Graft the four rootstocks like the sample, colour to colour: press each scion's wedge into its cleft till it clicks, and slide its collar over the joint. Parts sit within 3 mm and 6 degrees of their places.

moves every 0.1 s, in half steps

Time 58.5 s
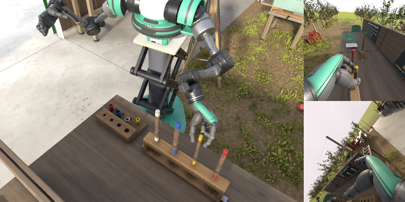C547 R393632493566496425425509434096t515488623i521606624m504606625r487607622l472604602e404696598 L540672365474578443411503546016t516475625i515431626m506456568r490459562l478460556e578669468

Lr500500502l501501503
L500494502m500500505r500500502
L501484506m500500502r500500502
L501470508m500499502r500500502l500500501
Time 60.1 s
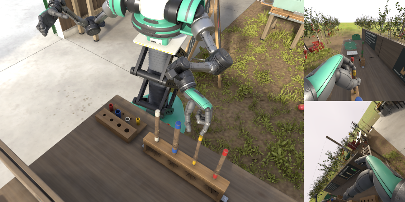C547 R393632493566496425425509434096t515488623i521606624m504606625r487607622l472604602e404696598 L536660368484577438413518545017t516475625i515431626m506456574r490460566l479461559e574665466

L498516502
L500514500
L502516500
L502522498t499500500
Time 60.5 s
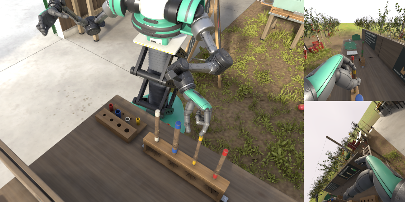C547 R393632494566496425425509434096t515488623i521606624m504606625r487607622l472604602e404696598 L535661369484576437413519545017t516475625i516430626m506456574r490460566l479461559e575666466

L501526496
L499528494
L499528492i498504499
L499528492
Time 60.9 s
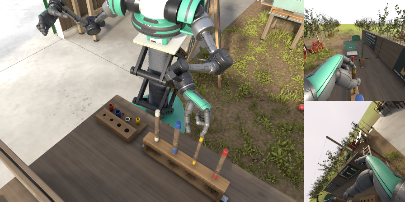C547 R393632494566496425425509434096t515488623i521606624m504606625r487607622l472604602e405696598 L535662369485575436413520544017t515475625i517430625m506456574r490460566l479461559e575667467

Li498506499
Li497504500
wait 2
L499514496t500503500i497501499
L502500498t500504500i497498499
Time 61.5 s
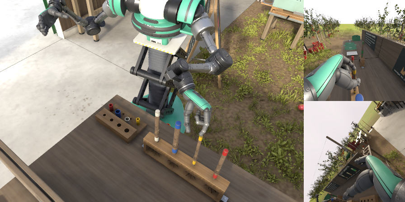C547 R393632494566496425425509434096t515488623i521606624m504606625r487607622l472604602e404696598 L535662369485576436413520545017t515476625i515431626m506456574r490460566l479461559e575667466

L502480500i497498499
L504460509i498497500
L500454536500502502500i500498500
L497468562502504502500
